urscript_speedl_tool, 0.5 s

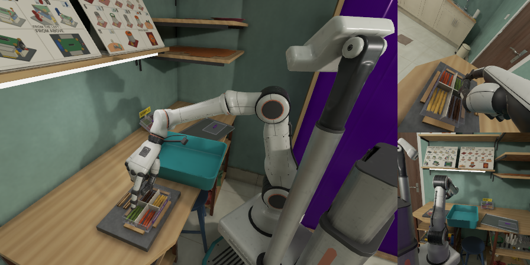R -185 584 549, -4 100 -7, -50 -8 -86, 0, tips 46 111 134, 41 156 172, 8 57 91, -14 54 84, -31 53 78. Base. Camera 652, 2 49 87, 100 -4 0

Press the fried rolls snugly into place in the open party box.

speedl(in_tool([0.077, -0.016, -0.006, 0.07, 0.32, 0.03]), a=5)
rq_move(255)
set_thumb([0.000, 0.000, 0.000])
set_index([0.000, 0.000, 0.000])
set_middle([0.000, 0.000, 0.000])
set_ring([0.000, 0.000, 0.000])
set_little([0.000, 0.000, 0.000])
set_base([0.000, 0.000, 0.000])
